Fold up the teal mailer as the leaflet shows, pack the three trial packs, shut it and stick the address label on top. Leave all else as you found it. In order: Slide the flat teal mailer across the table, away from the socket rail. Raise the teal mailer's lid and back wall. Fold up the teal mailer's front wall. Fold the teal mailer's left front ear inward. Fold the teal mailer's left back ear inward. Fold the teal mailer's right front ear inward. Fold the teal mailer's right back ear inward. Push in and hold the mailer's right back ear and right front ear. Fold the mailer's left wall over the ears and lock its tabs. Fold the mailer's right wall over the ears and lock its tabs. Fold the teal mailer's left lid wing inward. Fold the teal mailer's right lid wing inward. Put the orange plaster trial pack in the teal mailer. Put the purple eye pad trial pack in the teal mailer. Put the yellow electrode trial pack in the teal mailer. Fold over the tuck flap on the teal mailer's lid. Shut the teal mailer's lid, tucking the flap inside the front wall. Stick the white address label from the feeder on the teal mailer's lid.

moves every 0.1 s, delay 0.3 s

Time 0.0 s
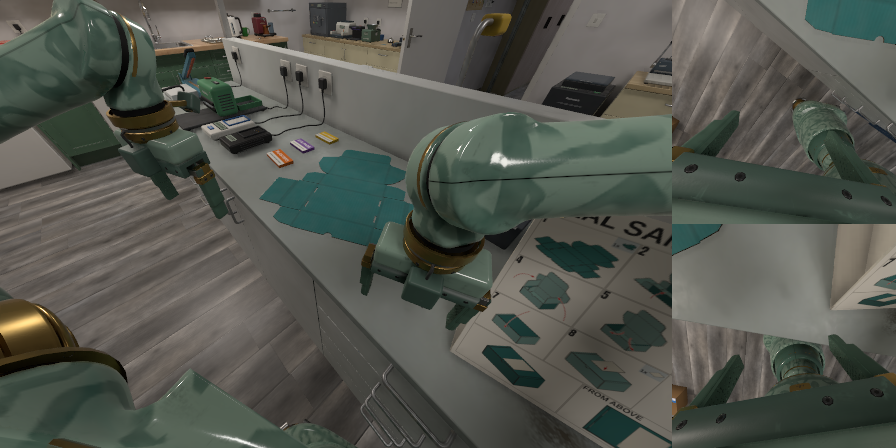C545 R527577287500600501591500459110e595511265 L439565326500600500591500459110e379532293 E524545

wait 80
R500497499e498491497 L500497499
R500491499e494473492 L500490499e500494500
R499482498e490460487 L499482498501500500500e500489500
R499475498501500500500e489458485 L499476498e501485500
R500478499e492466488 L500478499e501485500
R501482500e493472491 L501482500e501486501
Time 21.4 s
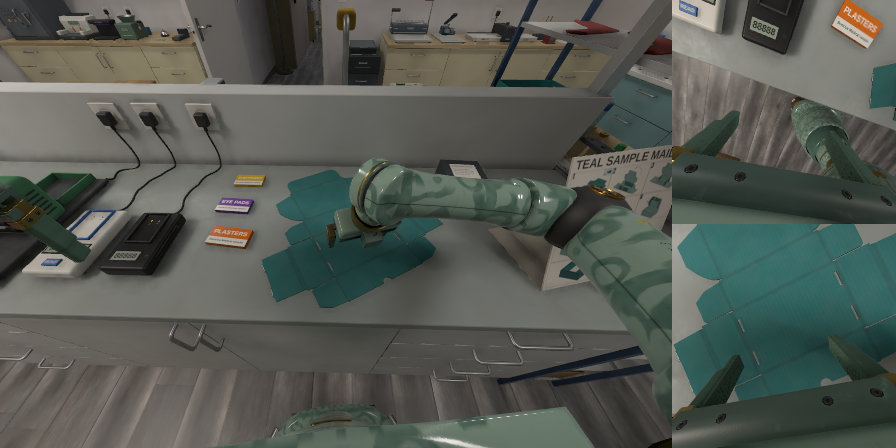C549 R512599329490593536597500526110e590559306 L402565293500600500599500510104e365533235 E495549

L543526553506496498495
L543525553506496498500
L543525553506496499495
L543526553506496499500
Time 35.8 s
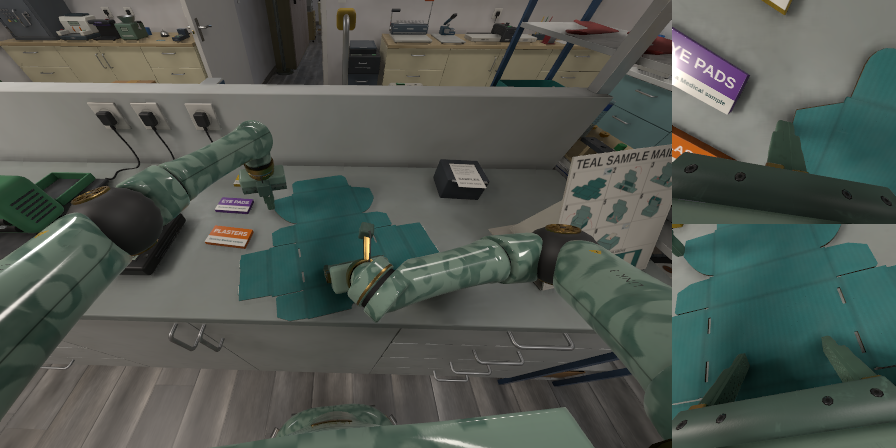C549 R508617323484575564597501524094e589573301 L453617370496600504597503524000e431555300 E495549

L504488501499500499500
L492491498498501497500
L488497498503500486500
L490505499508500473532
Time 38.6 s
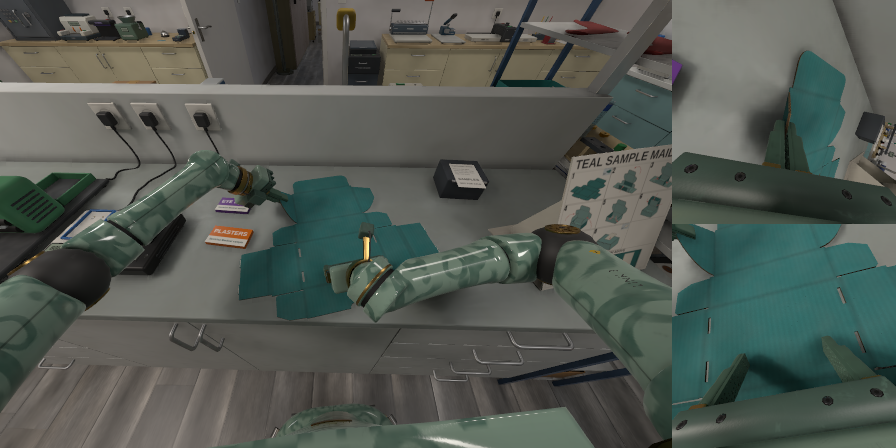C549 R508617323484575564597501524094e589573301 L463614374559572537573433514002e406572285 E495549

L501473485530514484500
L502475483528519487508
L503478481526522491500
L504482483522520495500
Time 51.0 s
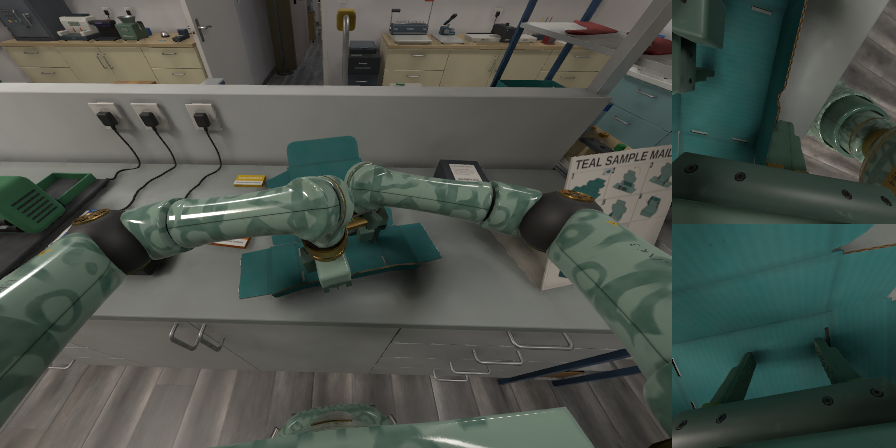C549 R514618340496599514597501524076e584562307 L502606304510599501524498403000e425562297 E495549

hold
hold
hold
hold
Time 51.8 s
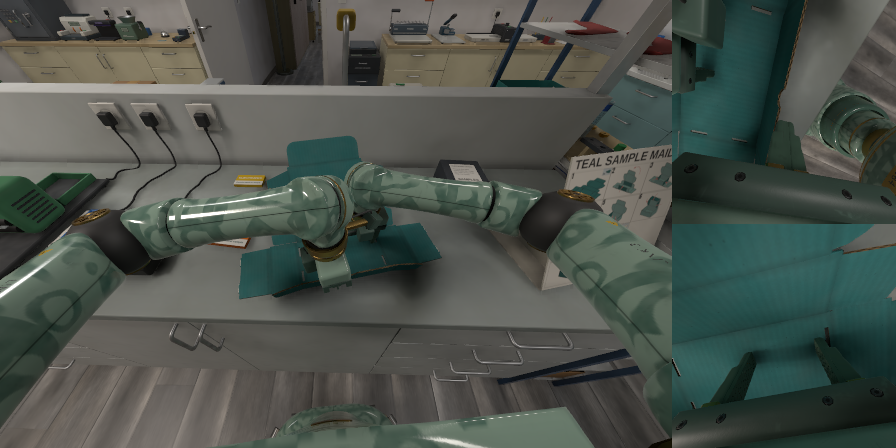C549 R514618340496599514597501524076e584562307 L502606304510599501524498403000e425562297 E495549

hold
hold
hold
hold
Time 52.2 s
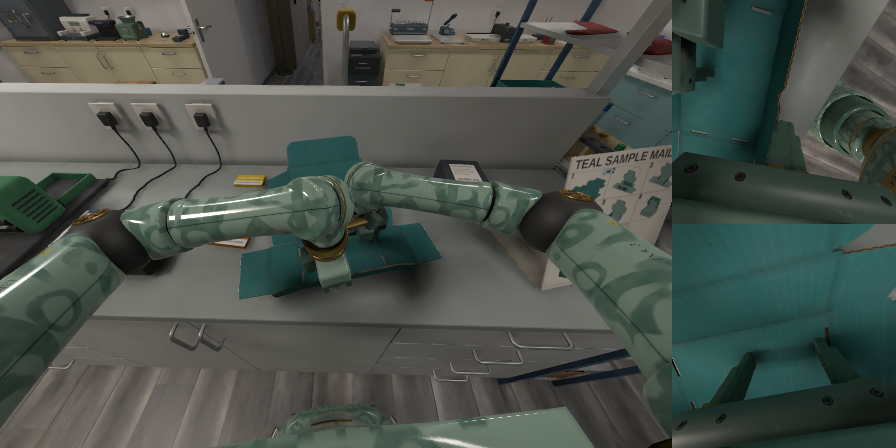C549 R514618340496599514597501524076e584562307 L502606304510599501524498403000e425562297 E495549

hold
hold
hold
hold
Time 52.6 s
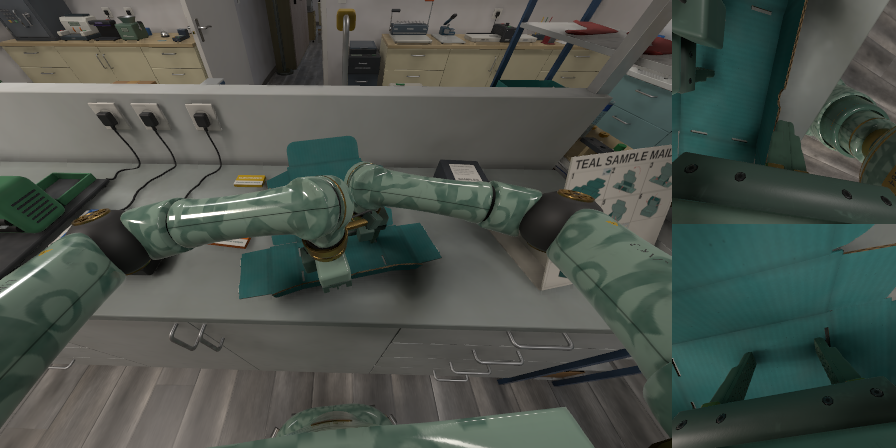C549 R514618340496599514597501524076e584562307 L502606304510599501524498403000e425562297 E495549

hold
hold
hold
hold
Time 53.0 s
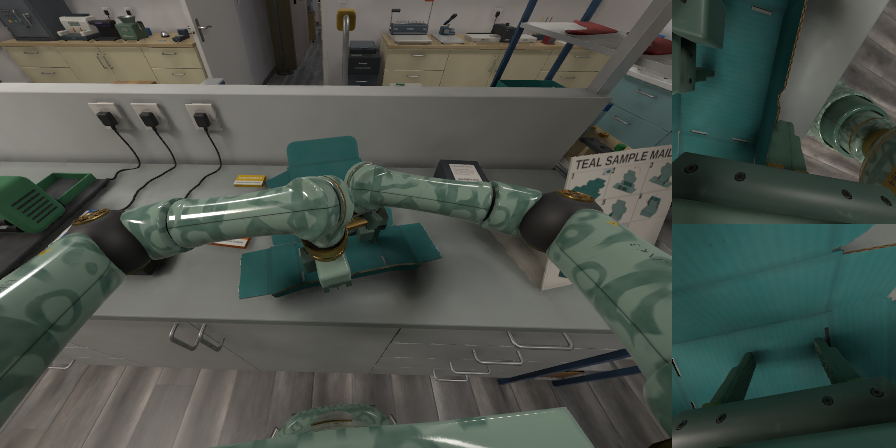C549 R514618340496599514597501524076e584562307 L502606304510599501524498403000e425562297 E495549

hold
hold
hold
R501514499 L487486493500500499500
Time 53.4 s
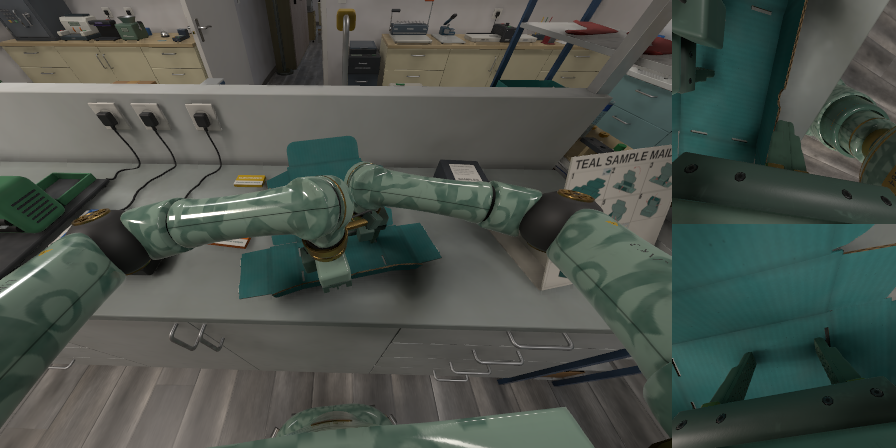C549 R514618340496599514597501524076e584562307 L502606304510599501524498403000e425562297 E495549

L473475485501500498500
L460485481502500497500
L453505482502501496500e447513473
L453523485502501496500e448529462
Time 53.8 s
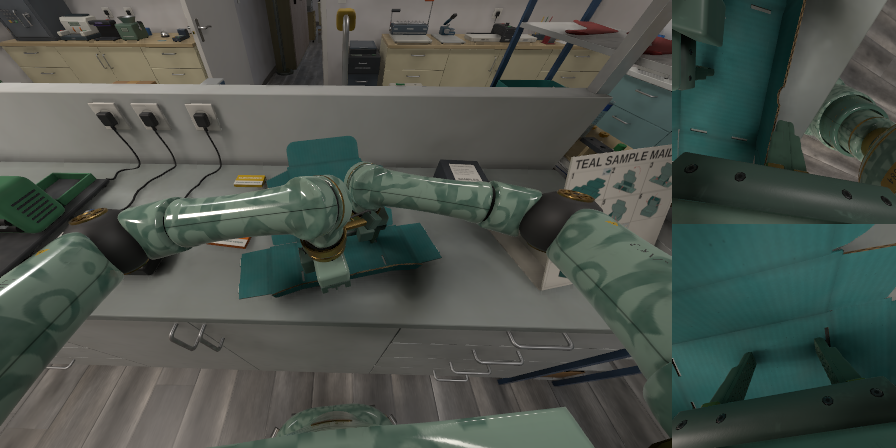C549 R513618340496599514597501524076e584562307 L500603303511599501524498403000e422561297 E495549

L460533488503501496500
L476536494502500497500
L489533503501500498500
L491517518499500499500
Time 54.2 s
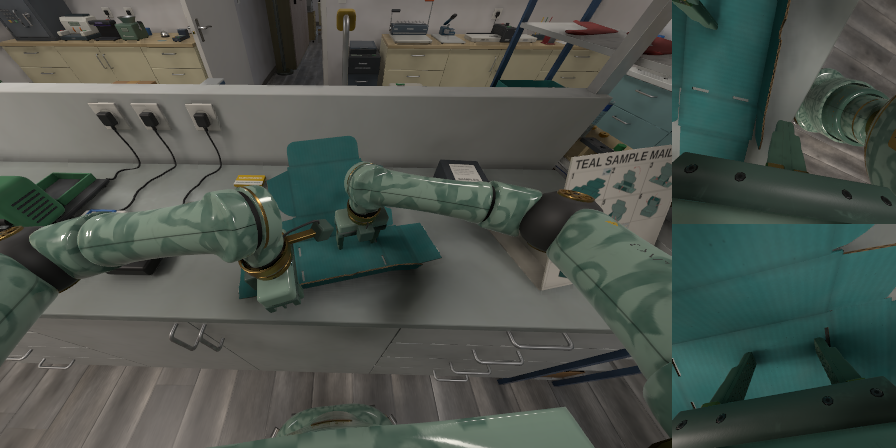C549 R514618340496599514597501524076e585562307 L482603295517598505523501403000e402564287 E495549

L488501531498500499500
L493492538496500499500
L503490539495500499500
L514492535495500499500e522497520
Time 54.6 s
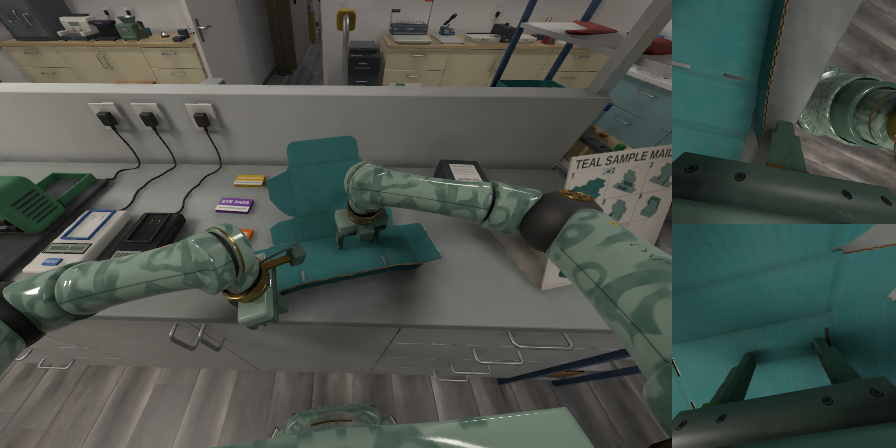C549 R514618340496599514597501524076e584562307 L474615296521598506523501403000e394573275 E495549

L522497529495500499500
L525502520496500499500
L525505512496500499500
L525506503496500499500
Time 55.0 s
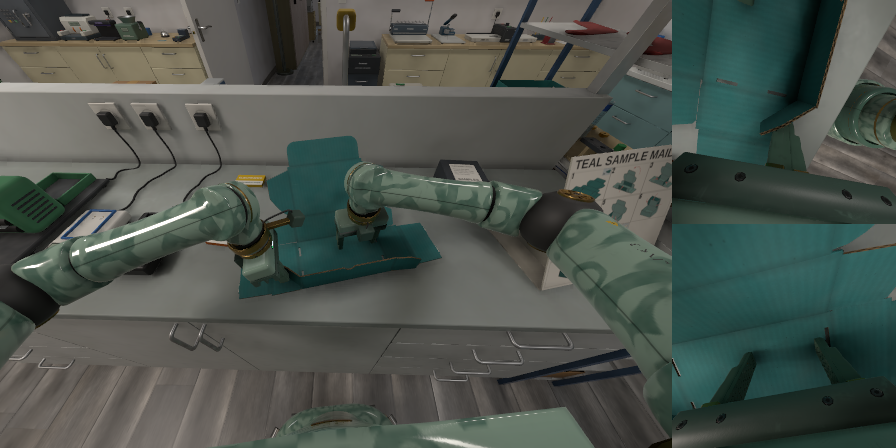C549 R514618340496599514597501524076e584562307 L476612312522597498523493403000e401570283 E495549

L524505497497500499500
L520505492
L516505490
L510504491
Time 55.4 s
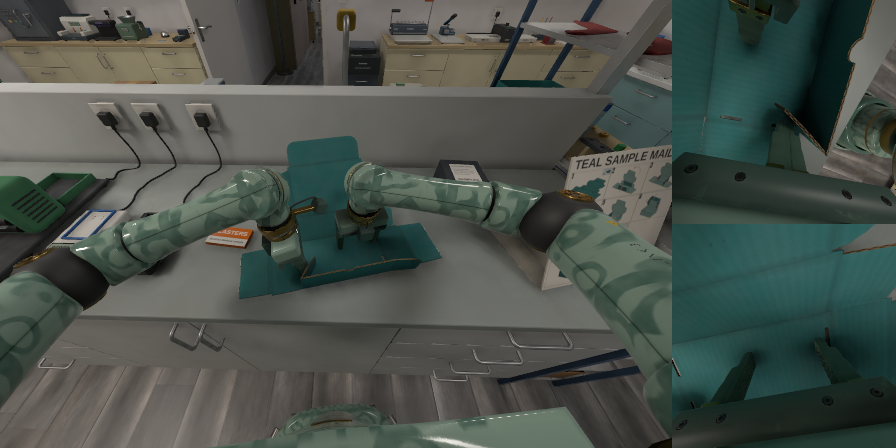C549 R514618340496599514597501524076e584562307 L485614316523597492522487403000e409571288 E495549

L505503495
hold
L498500503
L488496511
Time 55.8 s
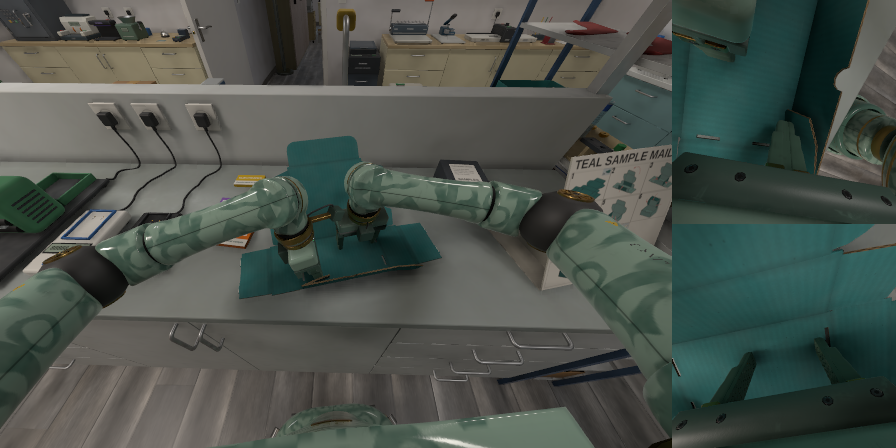C549 R514618340496599514597501524076e584562307 L492615312524597492522486403000e413573289 E495549

L478494517501500500500
L472493513503500501500
L471494503504500501500e477498489
L474496495504500501500
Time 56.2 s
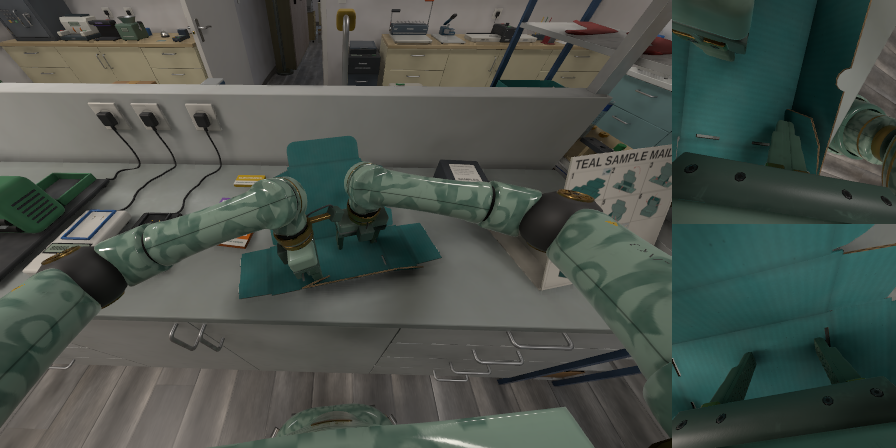C549 R513618340496599514597501524076e584562307 L490615313524597492522486403000e412572289 E495549

L479498491504500501500
L488499494
hold
hold
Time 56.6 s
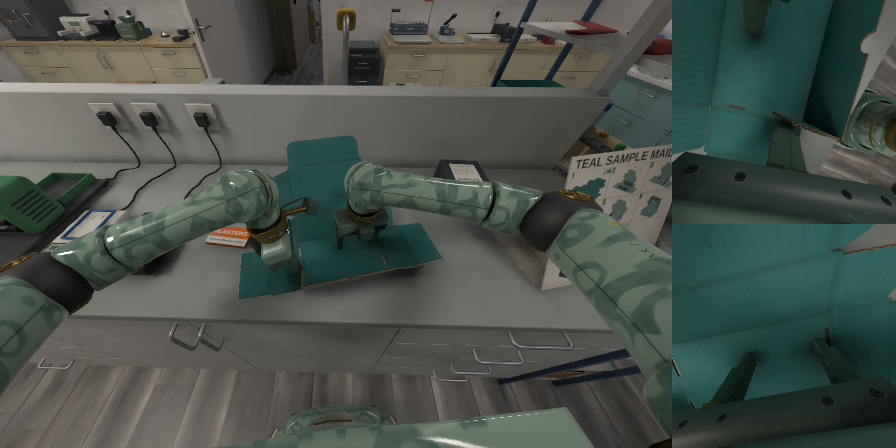C549 R514618340496599514597501524076e584561307 L479612315523597497522492403000e403570284 E495549

hold
hold
L480501509501499500500
L461502518502499500500
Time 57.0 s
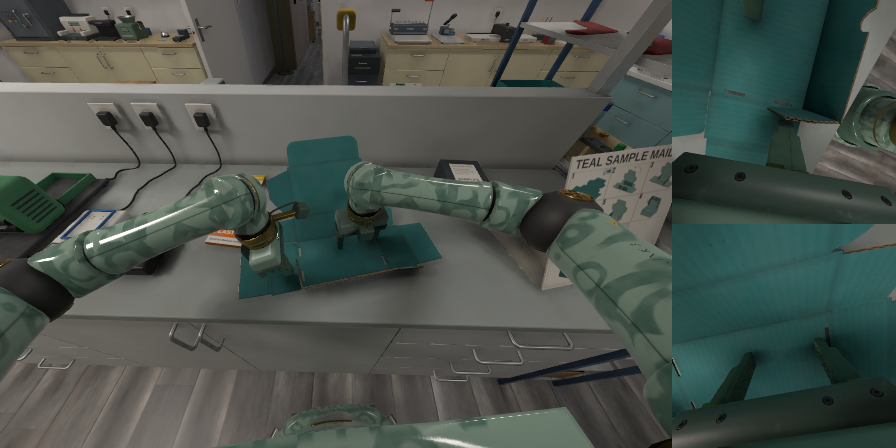C549 R514618340496599514597501524076e584561307 L476612313522597499522494403000e400570282 E495549

L457503528502500500500
L465504536502500500500
L474505543502500500500
L481504548502500500500
